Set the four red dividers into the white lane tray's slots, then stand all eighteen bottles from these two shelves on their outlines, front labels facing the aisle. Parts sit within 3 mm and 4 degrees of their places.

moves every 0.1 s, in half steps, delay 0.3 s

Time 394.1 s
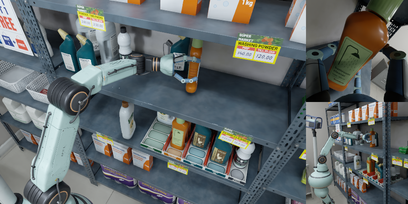C543 R541629448600497496496502400093t500444648i544530646m454530646e428614383

R516496466502466500500
R514496467500470500500
R513498473500474500500
R510498479500478500500
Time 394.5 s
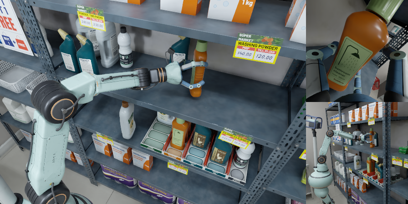C543 R545629441597497525525501403093t500444648i543530646m454530646e424607369

R510496481500480500500
R510496481500480500500
R510496481500480500500
R510496481500480500500
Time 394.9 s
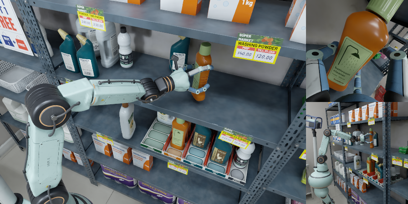C543 R548629436590497543543501410093t500444647i543531646m454530646e422605363

R510496479502478500500
R511496477502474500500
R515496473500470500500
R517498470500466500500
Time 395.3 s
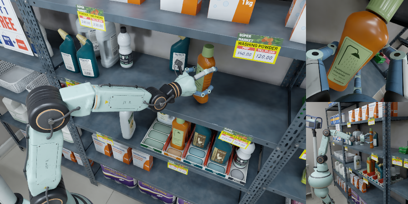C543 R550629431583498556556500417093t500444647i543531646m454530646e424605360

R518500468500464500500
R520498466500462500500
R520498466500464500500
R518498468502466500500
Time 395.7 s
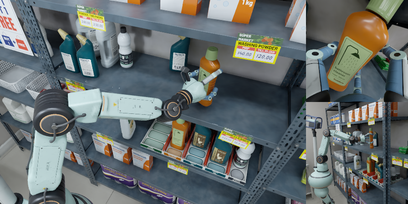C543 R553629426569498573573500431093t500444647i543531646m454530646e430606357

R513500475502472500500
R510506481500480500500
R505514490
R500520496
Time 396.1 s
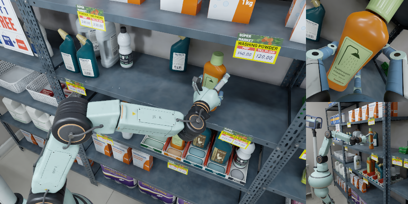C543 R556629419546498589589500454093t500444647i543531646m454530646e443611354

R498520502
R498520502
R500512500
hold
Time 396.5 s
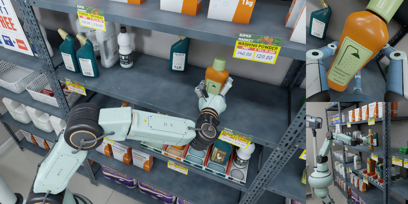C543 R558632417538499592592500462093t500444647i543531646m454530646e449615353

hold
hold
hold
hold
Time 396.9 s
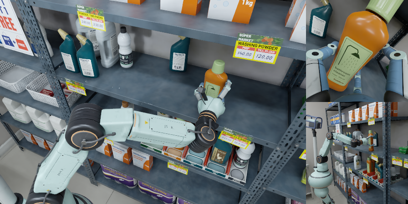C543 R557635417538498592592500462093t500444647i543531646m454530646e450615353

hold
R498498500500498500500t500483499i511506501m491505501
Rt500478496i509505501m492504501
Rt500473494i511506500m492505501
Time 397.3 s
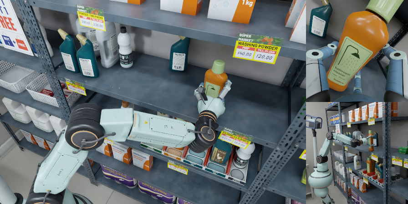C543 R558635417538499592592500462093t500444647i543531646m454530646e450615353

R500502500t500482495i511507499m492505500
Rt500500501i508504500
Rt500511504i507501501m493502501
Rt500513503i506500500m493501500
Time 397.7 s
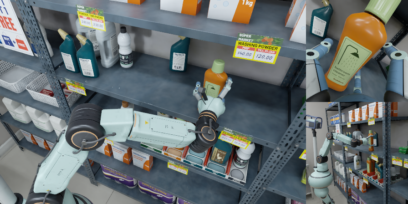C543 R557635417537498593593500463117t500425645i552535648m447533647e450615353

Rt500509502i507500500m493501500
Ri507502499m493503499
Ri507502499m493503499
Rt500501500i506502499m494504499
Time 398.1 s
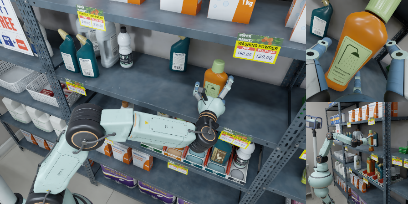C543 R557635417537499593593500463128t500426646i561539648m440537648e450615353

Rm496502499
R498500496
R493500475
R485500454
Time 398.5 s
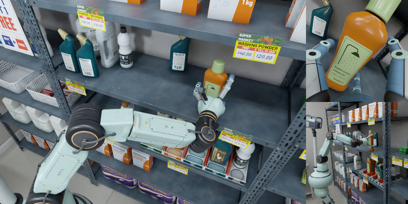C543 R557635417537499593593500463137t500432647i570541647m430540647e450615353

R472502445500498500500
R458502447500494500500
R435504467498488500500t500501500
R417508489498480500500
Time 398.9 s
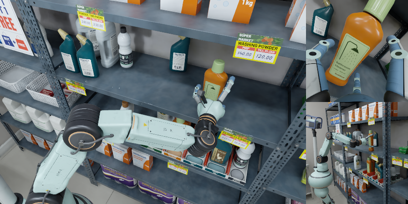C543 R556636412538499593593500462140t500432647i572542646m429541646e449614351

R403512505500474500500
R398512515500472500500
R397512521500472500500
R397512523500470500500
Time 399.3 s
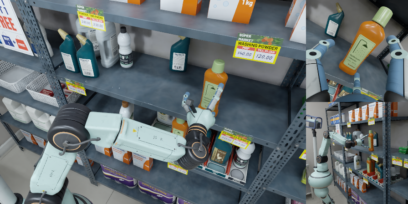C543 R544636404532499595595500468139t500433647i572542646m428541646e442610348

R397512525498470500500
R397512525498470500500
R397512525500470500500
R399512525500470500500
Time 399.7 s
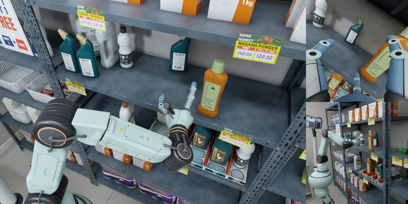C543 R519640408510499599599500490139t500433647i572542646m428541646e433606349

R399512525498470500500
R397512525498470500500
R397512525500470500500
R397512525500470500500
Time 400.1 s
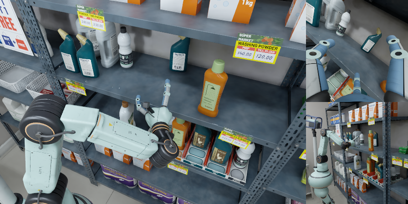C543 R496642413489499599599500511139t500433647i572542646m428541646e426604350

R397514525498470500500
R397512525498470500500
R397512525498470500500
R399512525500470500500
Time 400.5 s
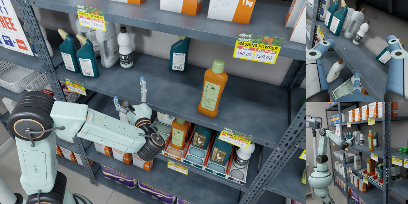C543 R473645419469499595595500531139t500433647i572542646m428541646e418602352

R397512523500470498500
R397512521500470498500
R393512518498468500500
R394510517498466500500
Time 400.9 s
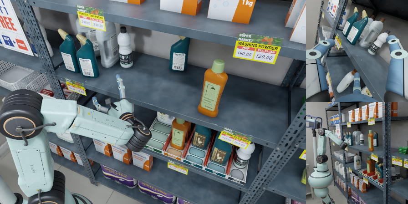C543 R449648424449500586586501551139t500433647i572542646m428541646e411601352

R396508513500464500500
R396508509500464500500
R397504503500464498500
R396500495500464498500
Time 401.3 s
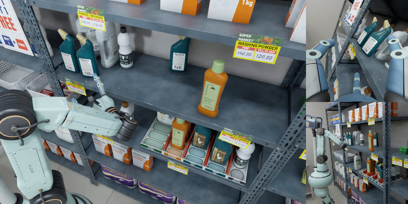C543 R426651427431501572572500569139t500433647i572542646m428541646e406601351

R395492482498466500500
R398486475498468500500
R405482465500470500500
R414478462500472500500
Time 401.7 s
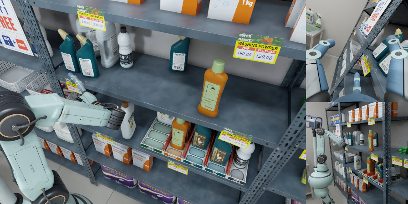C543 R403651427414501551551500586139t500433647i572542646m428541646e403600350

R435482467500478500500
R456486475500482500500
R479492488
hold
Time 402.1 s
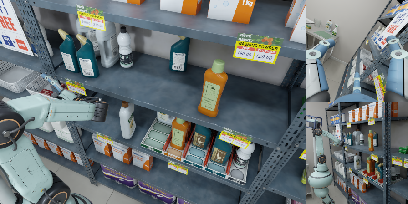C543 R382648420405501531531501595139t500433647i572542646m428541646e398600342

hold
hold
B501497500
R498500500 B502492500
B504486500
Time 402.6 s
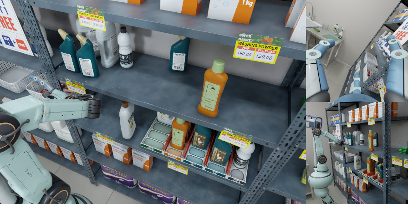C543 R376646416403501524524501597139t500433647i572542646m428541646e397600339

B505480499
B507475499
B508471499
B509469499
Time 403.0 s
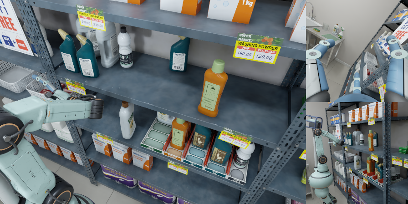C543 R380646416403502524524501597139t500433647i572542646m428541646e400600339

B509467499
B509465500
R502500500 B509465500
B509466499
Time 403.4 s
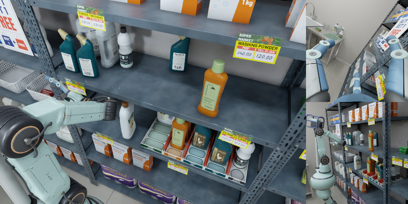C543 R394646414403501524524501597139t500433647i572542646m428541646e413600337

B509468499
B508471499
B507475499
B506479499
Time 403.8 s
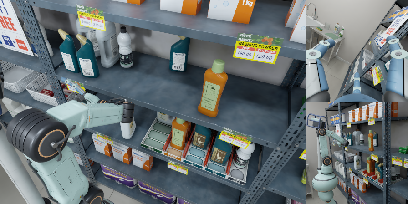C543 R410646411403501524524501597139t500433647i572542646m428541646e429600334

B504484500
B503490500
hold
hold
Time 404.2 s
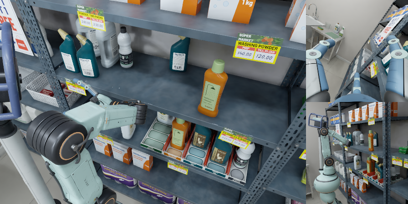C543 R421646410403501525525501597139t500433647i572542646m428541646e441600333

hold
hold
hold
hold
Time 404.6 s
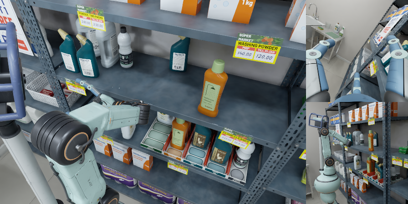C543 R422646410403502525525501597139t500433647i572542646m428541646e443600332

hold
R502500520t500496500i496498500m504498500
R507500543t500505500i488493500m511494500
R511500568i489494500m511494500
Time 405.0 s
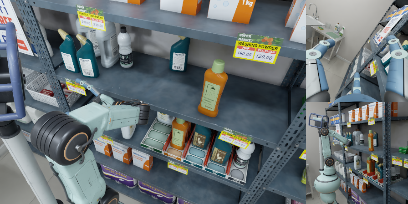C543 R423646410403501525525501597139t500433647i572542646m428541646e443600332

R513500584500498500500t500506500i490494500m510494500
R514500594i490494500m510494500
R514498596t500502500i490494500m509494500
R514500596t500502500i496498500m504497500
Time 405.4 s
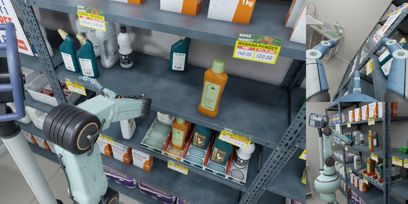C543 R424646421403502524524500597120t500437647i561535647m439535647e448600339

R514500594500500500500
R514498596t500504501i488493500m512493500
R514498596t500499500i498499500m502499500
R512500592t500501500
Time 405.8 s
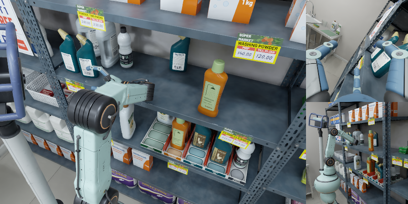C543 R427646442403502523523500597105t500440647i552530647m448530647e456603356

R511500584502500502500
R507500565
R503500543
R502498520500502500500
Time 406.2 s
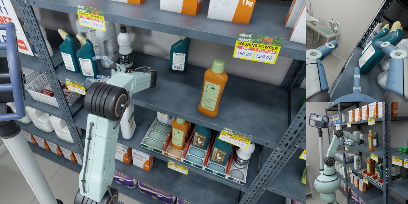C543 R430645462402502522522500598099t500441647i549528647m451528647e462609373

hold
hold
hold
hold
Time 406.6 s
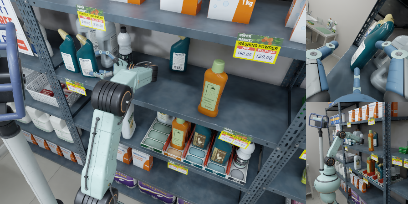C543 R431645470402502522522500598100t500441647i550529647m450529647e464614381

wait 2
R500500520
R499500542500502500500
R496502558
R489500561
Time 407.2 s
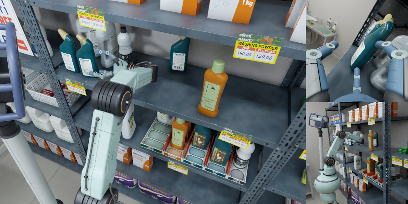C543 R431645470402501522522500598100t500441647i550529647m450529647e464614381

R475500548
R463500530
R456500519
R454500513
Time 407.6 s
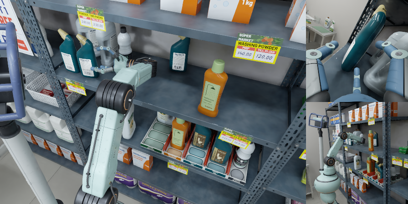C543 R430645482403502523523500597100t500441647i550529647m450529647e465619389

R459500510
R465500506
R481500504
hold
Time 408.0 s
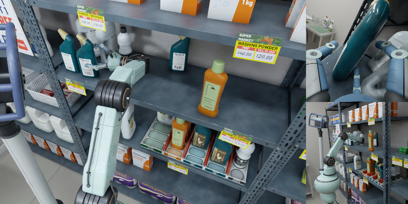C543 R421645487403501523523500597100t500441647i550529647m450529647e462621392

R500500500
hold
Rt500510500i492495500m510495500
Rt500526500i485492500m515492500
Rt500523501
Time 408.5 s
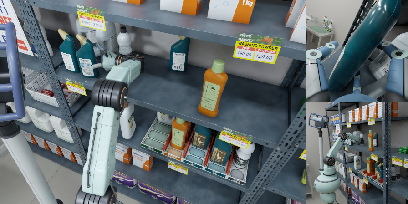C543 R416645488403501523523500597100t500441647i550529647m450529647e460621392

Rt500520501
Rt500519500i497498500m503498500
Rt500521498i496496500
Rt500524495i494492499m503496500
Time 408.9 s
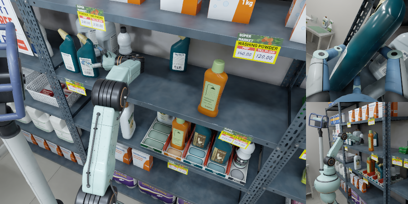C543 R416645488403501523523500597068t500462648i538523647m463522647e460621392

Rt500523494i493486498m504493499
Ri492480496m505488498
Ri491477496m505483497
Ri489476495m506479496
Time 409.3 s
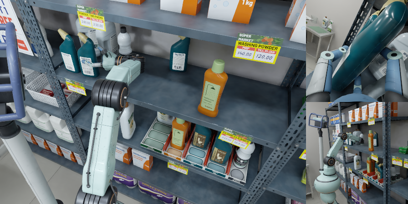C543 R416645488403501523523500597065t500469650i537527647m463525647e460621392

hold
hold
R500498500i497498500m500498501
R500494500i496498500m500498501
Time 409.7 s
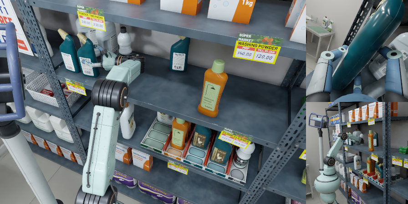C543 R416645488403501523523500597064t500466651i538523647m464523646e460621392

R498488500i494495499m501496501
R498482498502502500500i494486498m503490499
R498474496i494478497m506484498
R500472496504500500500i491477496m508480496
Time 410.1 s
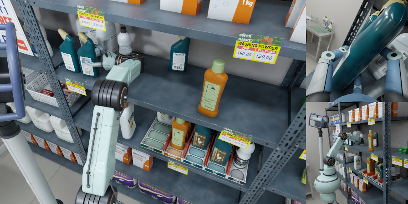C543 R417644488403502523523500597065t500471651i536529647m462526647e460621392

R500478498
hold
hold
R500498498
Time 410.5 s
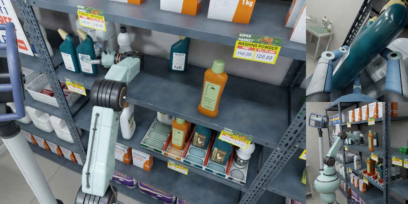C543 R416640488403501524524498597064t500468651i535527646m461523647e459619391

hold
hold
R507496491500508500500
R512494481500516500500
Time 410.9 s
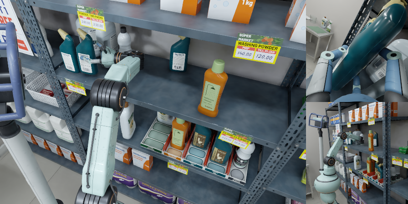C543 R416639488403501524524498597064t500467651i534526646m461521647e459619390

R517490472500526500500
R520490466500532500500
R520490464500534500500
R520492466498536498500
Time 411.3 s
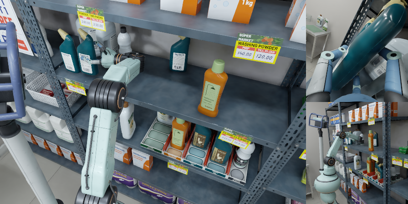C543 R418639486404501529529497596064t500467651i534526646m461521647e459616386

R518492466498536498500
R518490466500536498500
R518490466500536498500
R518490466500536498500
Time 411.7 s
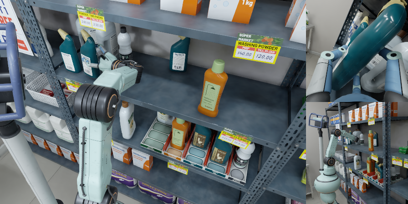C543 R423637479417501556556497583064t500467651i534526646m461521647e456606368

R518490466500536500500
R520490466500536500500
R520490468500536498500
R518490468500536498500
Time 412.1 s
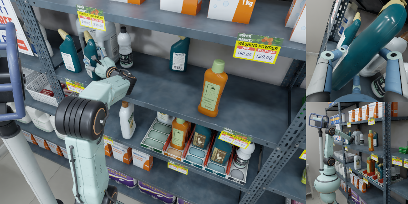C543 R427635472436501577577496564064t500467651i534526646m461520647e451601348

R518490468500536498500
R519490470500536498500
R519490472500532500500
R517492476500528500500
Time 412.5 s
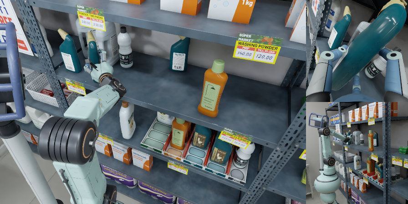C543 R432634465460501591591495540064t500467651i534525646m461520647e448600330

R514494479500524500500
R512494483500522500500
R512492483500520500500
R510494483500520500500
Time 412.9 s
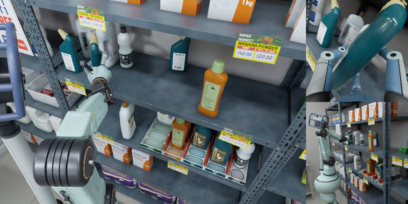C543 R437632459482501598598494518064t500467651i534525646m461520647e449602317

R512494483500520500500
R514494483500520500500
R516494480500524500500
R519494476500528500500
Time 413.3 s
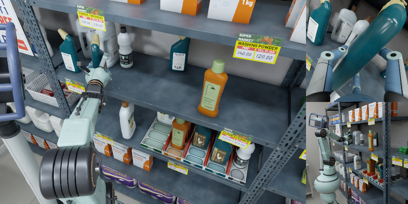C543 R439631456497501600600494503064t500467651i534525646m461520647e453603312

R523496472500534498500
R526498467498536498500
R526502463498538500500
R529502459498538500500
